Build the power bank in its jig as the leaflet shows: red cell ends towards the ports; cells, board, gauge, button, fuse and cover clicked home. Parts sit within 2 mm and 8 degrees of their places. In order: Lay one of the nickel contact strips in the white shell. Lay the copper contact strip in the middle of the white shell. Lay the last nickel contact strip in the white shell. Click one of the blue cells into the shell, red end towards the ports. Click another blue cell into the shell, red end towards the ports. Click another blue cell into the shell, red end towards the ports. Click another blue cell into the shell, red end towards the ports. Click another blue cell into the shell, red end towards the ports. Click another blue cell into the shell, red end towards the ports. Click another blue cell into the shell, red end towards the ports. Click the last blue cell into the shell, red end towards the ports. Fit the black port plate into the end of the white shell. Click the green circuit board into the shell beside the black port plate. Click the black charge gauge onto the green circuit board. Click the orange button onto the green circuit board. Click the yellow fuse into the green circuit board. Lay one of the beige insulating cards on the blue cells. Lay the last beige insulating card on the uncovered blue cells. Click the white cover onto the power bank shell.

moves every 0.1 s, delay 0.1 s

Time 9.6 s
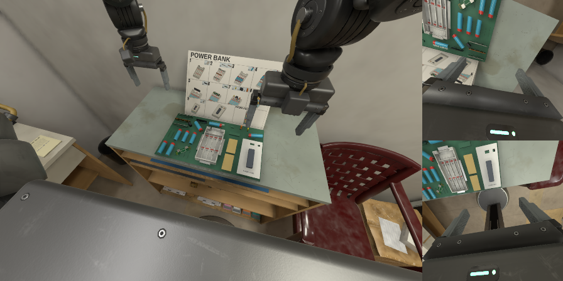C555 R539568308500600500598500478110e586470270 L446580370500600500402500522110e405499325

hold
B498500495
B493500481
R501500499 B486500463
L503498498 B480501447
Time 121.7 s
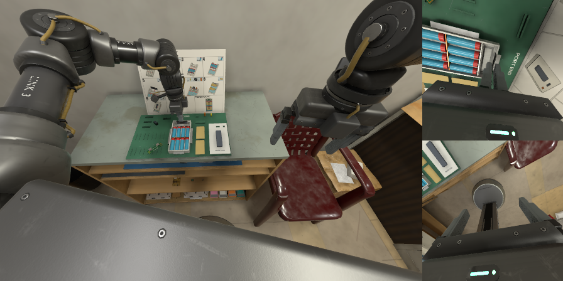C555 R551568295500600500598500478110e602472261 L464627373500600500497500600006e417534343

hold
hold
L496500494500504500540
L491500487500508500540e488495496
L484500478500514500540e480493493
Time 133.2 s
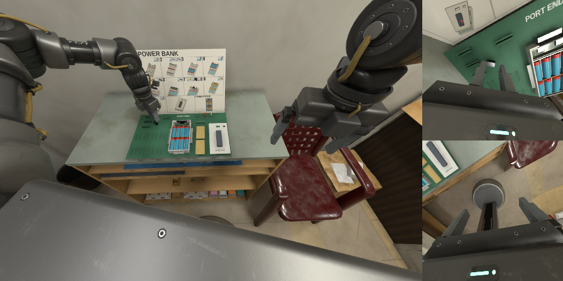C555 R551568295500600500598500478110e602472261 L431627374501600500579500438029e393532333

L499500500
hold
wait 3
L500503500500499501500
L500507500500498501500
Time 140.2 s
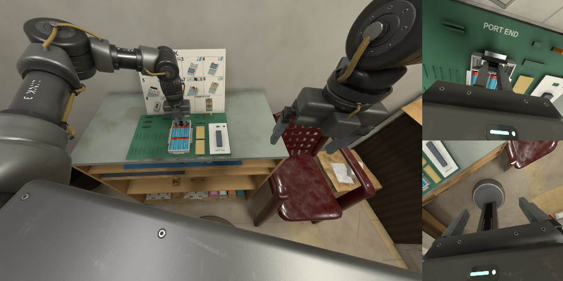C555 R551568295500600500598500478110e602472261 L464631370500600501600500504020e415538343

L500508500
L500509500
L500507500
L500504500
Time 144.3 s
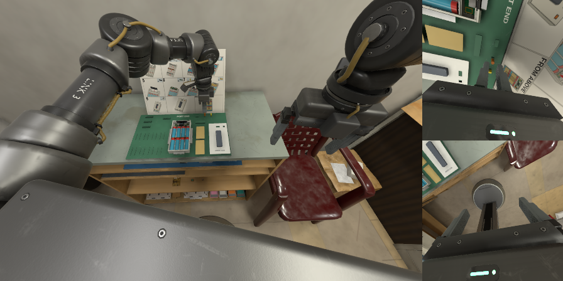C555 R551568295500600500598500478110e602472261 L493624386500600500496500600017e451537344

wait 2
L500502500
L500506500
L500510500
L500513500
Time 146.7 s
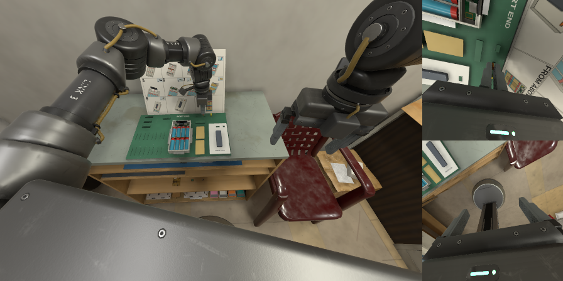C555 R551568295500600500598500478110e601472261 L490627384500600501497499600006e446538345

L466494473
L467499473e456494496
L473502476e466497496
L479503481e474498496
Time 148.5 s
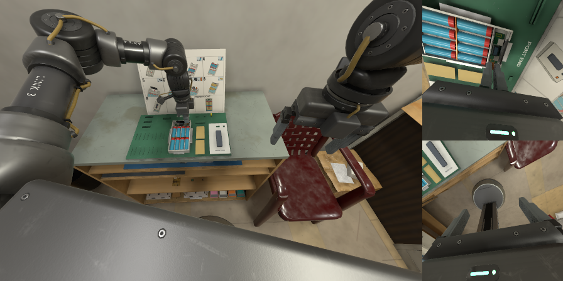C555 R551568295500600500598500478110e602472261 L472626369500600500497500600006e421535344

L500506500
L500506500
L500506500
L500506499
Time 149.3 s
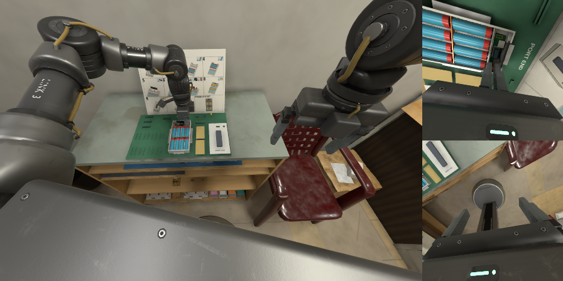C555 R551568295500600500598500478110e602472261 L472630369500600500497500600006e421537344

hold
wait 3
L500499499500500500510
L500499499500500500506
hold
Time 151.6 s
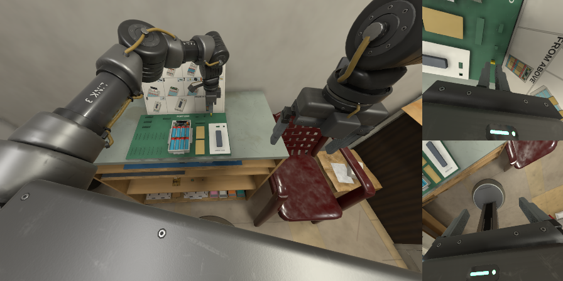C555 R551568295500600500598500478110e601472261 L501625387500600500498500600012e460539343

hold
hold
hold
hold
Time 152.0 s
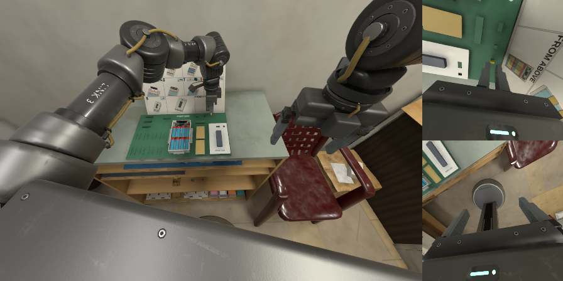C555 R551568295500600500598500478110e602472261 L501625387500600500498500600012e461540343

hold
L500503500500500500507
L500506500
L500510499
L500512499
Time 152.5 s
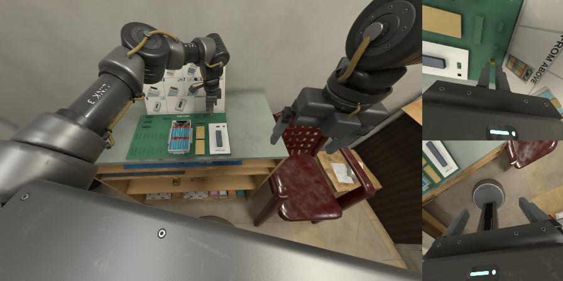C555 R551568295500600500598500478110e602472261 L501627387500600500498500600019e461541343

L500512499500499500500
L499509500
hold
L500501500
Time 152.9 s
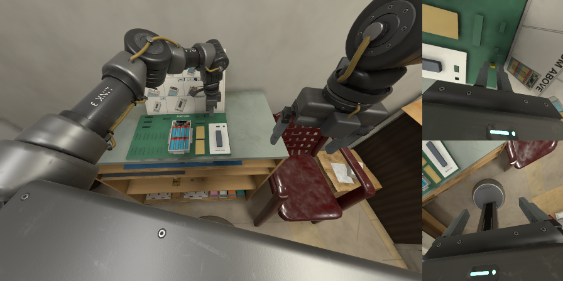C555 R551568295500600500598500478110e602472261 L501631386500600500497500600019e461543343

hold
hold
L500500500500500500481
hold
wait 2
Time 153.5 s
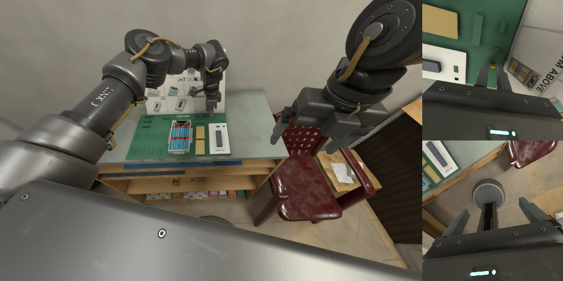C555 R551568295500600500598500478110e602472261 L501631387500600500497500600010e461544343

hold
hold
L499497500
L497492499
L492488496
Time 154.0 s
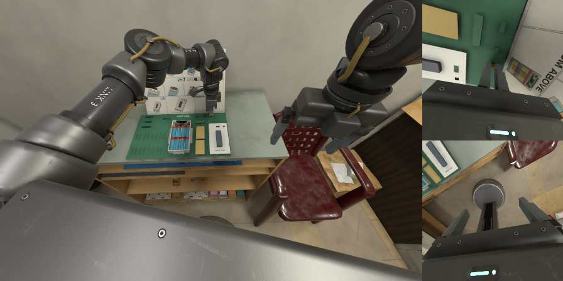C555 R551568295500600500598500478110e602472261 L501630386500600500497500600010e460543343

L484487493
L475488490e465483504
L466489487
L459492483
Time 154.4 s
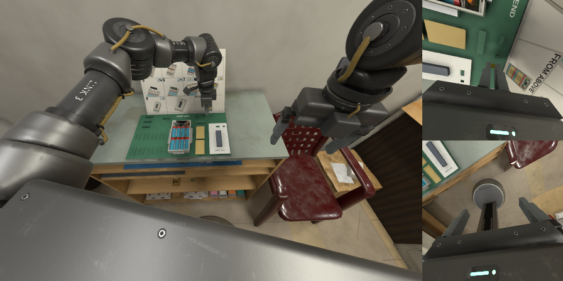C555 R551568295500600500598500478110e602472261 L492625383500600501497499600010e448537345

L452497480
L449502478
L447504478
L451503480
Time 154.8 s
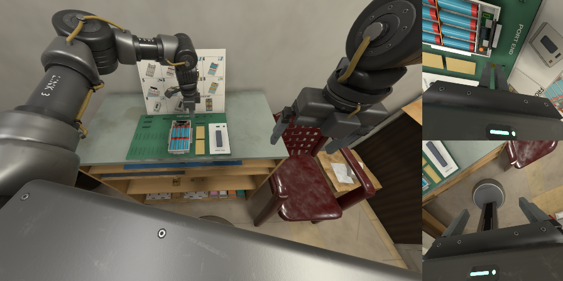C555 R551568295500600500598500478110e602472261 L473625375500600501497499600010e424535344

L458502482
L467502485
L475502489e477499493
L484501494e486497495
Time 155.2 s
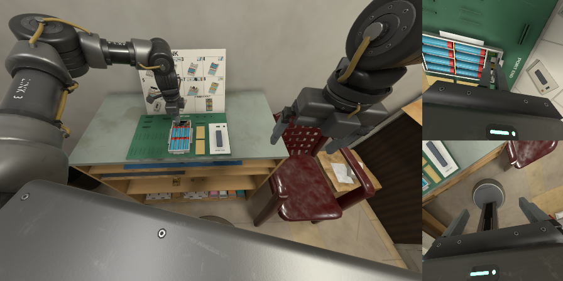C555 R551568295500600500598500478110e602472261 L459626369500600500497500600010e410535341

L493500497
hold
hold
hold
hold
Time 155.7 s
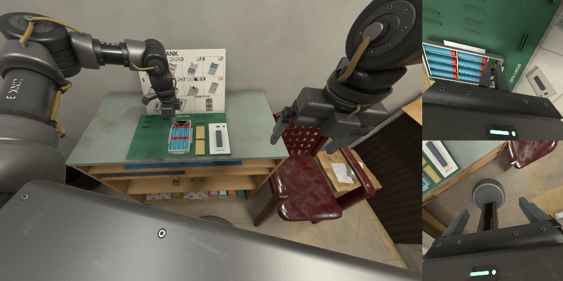C555 R551568295500600500598500478110e602472261 L457626369500600500497500600010e408535340

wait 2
L500501500
L500502500
L500503500
L499504500
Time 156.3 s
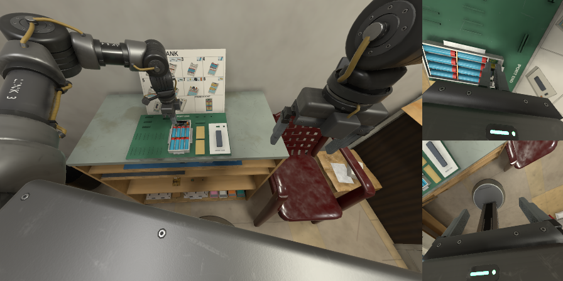C555 R551568295500600500598500478110e602472261 L457627369500600500497500600010e408535340

L499506500
L500506500
L500506500
L500506500
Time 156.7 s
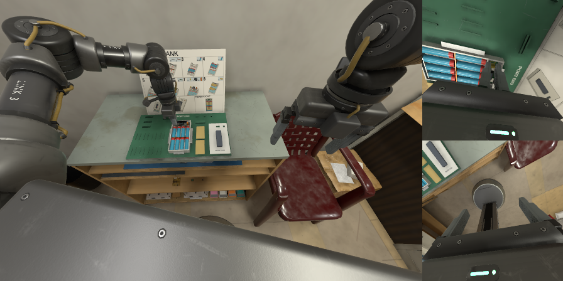C555 R551568295500600500598500478110e602472261 L457629369500600500497500600010e408537341

L500505500
hold
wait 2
L500500500500500500510
L500500500500500500504
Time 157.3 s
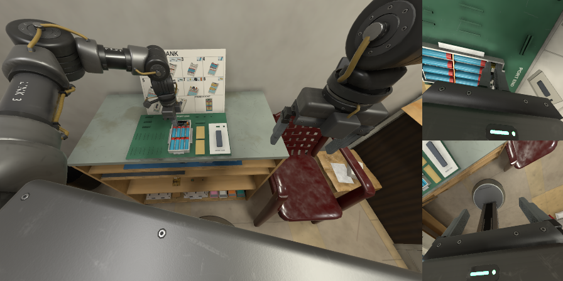C555 R551568295500600500598500478110e602472261 L457630369500600500497500600010e408538341

L500499500
L500497502
L500496502
hold
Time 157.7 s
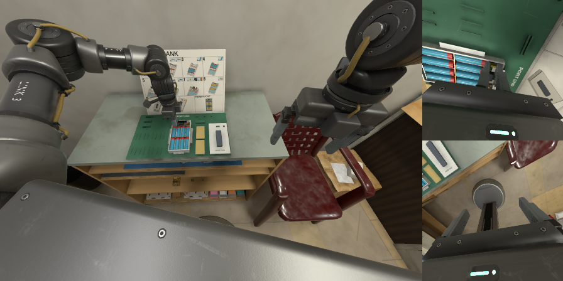C555 R551568295500600500598500478110e602472261 L457630369500600500497500600014e408537341

hold
L500499500
hold
hold
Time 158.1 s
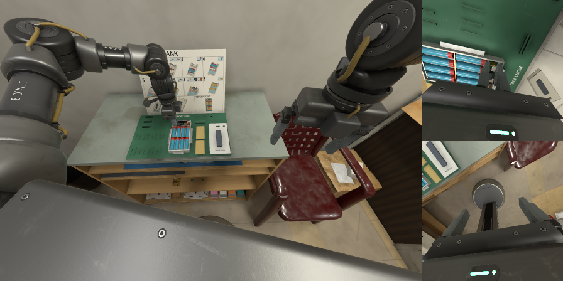C555 R551568295500600500598500478110e602472261 L457629369500600500497500600014e408537341

hold
hold
L500500501500500500486
hold
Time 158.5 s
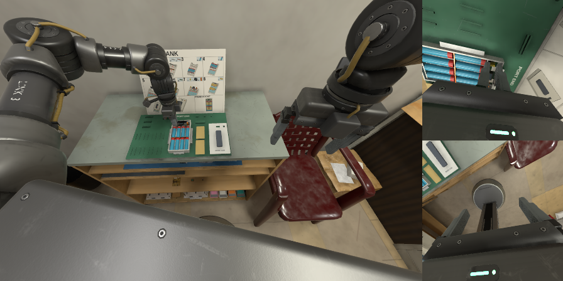C555 R551568295500600500598500478110e602472261 L457629369500600500497500600014e408537341

L500501501
L500502501
L500504500
L500506500
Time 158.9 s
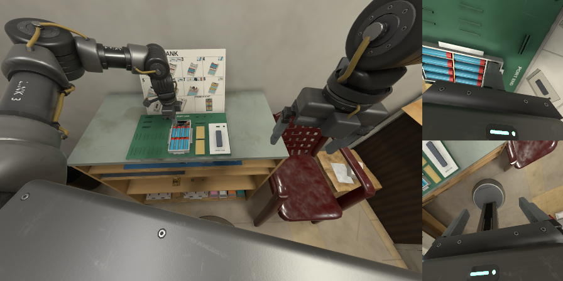C555 R551568295500600500598500478110e602472261 L457630369500600500497500600000e408537341

L500508499
L500508500
L500509500
hold
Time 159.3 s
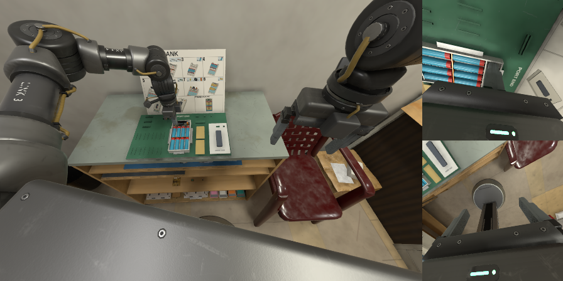C554 R551568295500600500598500478110e602472262 L457631370500600501497499600000e408538342

hold
L499502500
L499495499
L500489500
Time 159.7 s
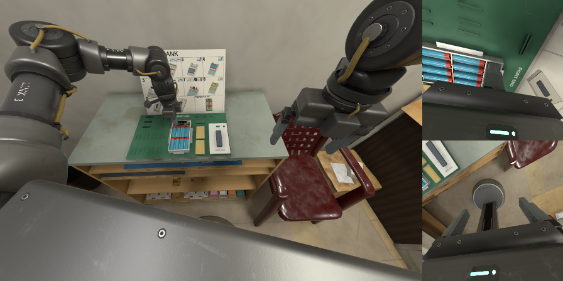C555 R551568295500600500598500478110e602472262 L457631370500600501497499600000e408538342

L500485500
L500489499
hold
hold
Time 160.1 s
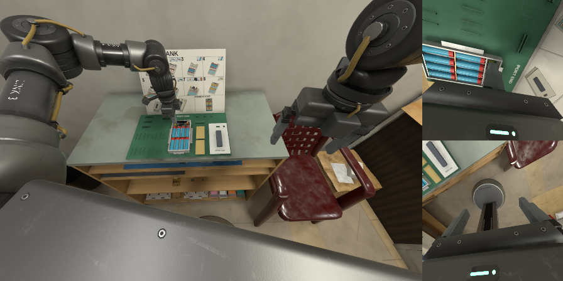C555 R551568295500600500598500478110e602472261 L457627369500600500497500600000e408536340

L500500501
hold
L503499499500503500540
L507499497500508500540
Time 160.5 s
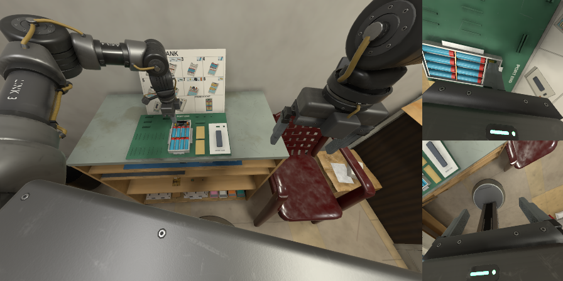C555 R551568295500600500598500478110e602472261 L457626369500600500497500600000e408536340

L512500495500516500540
L517501494500524500537e513494503
L522501493500532500500
L527500491500539500500
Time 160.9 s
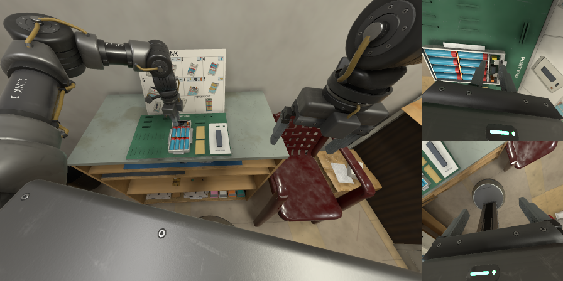C555 R551568295500600500598500478110e602472261 L462627367500600500522500598045e413534342

L531499489500544500500
L532499488500546500500
L532500489500546500500e530492504
L532500489500546500500e530491503
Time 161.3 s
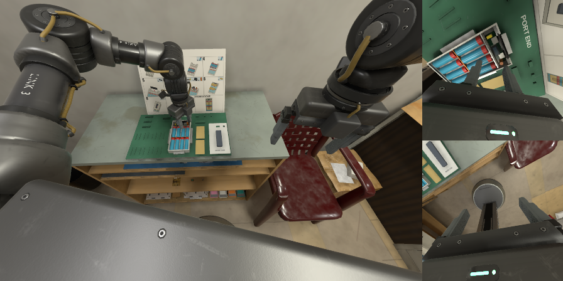C555 R551568295500600500598500478110e602472261 L474626363500600500572500569046e423531343

L529500489500543500500e528492502
L526500490500538500500e524494501
L520500493500530500500e519495500
L515500495500522499500
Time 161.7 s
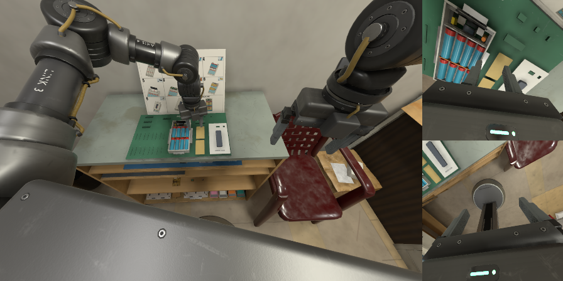C555 R551568295500600500598500478110e601472261 L485627359500600500598500520046e433529344

L509500497500514499500
L505500498
hold
hold
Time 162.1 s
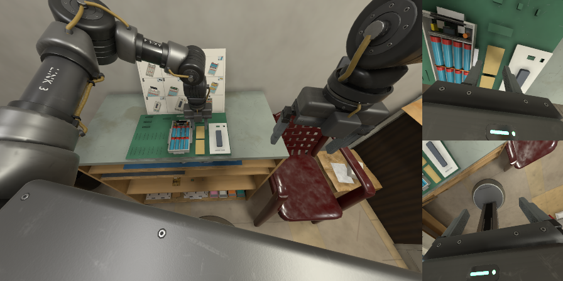C555 R551568295500600500598500478110e602472261 L488626358500600500600500503046e435528344

hold
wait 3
L499503500
L500507500
L500513499
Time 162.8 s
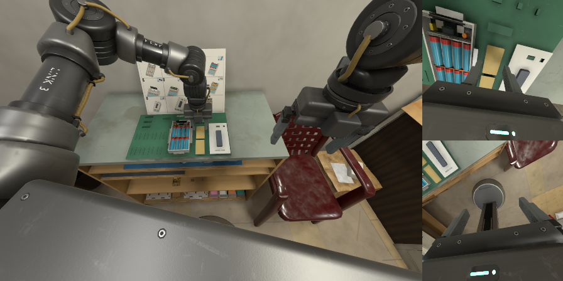C555 R551568295500600500598500478110e602472261 L488628358500600500600500504046e435529344

L500516499
L499515500
L499511500
L500505500
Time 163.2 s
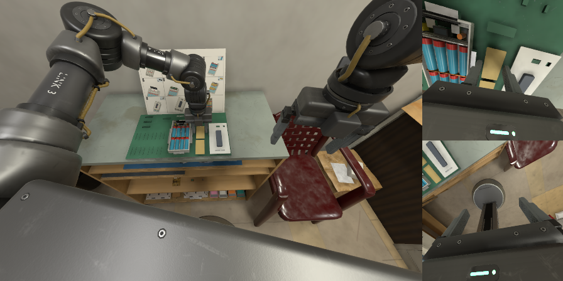C555 R551568295500600500598500478110e602472261 L488633358500600500600500504046e436533345

L500502499
hold
hold
L500500500500500500492
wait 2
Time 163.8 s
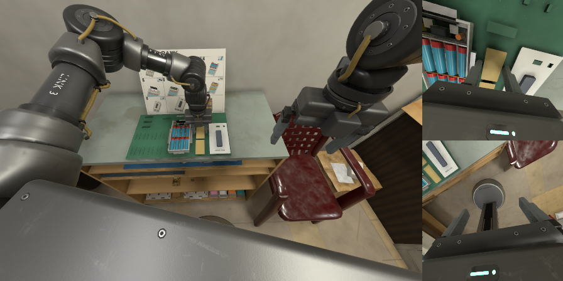C555 R551568295500600500598500478110e602472261 L488634358500600500600500504046e436534345

hold
hold
hold
L499497500500501500500
L499492499500502500500
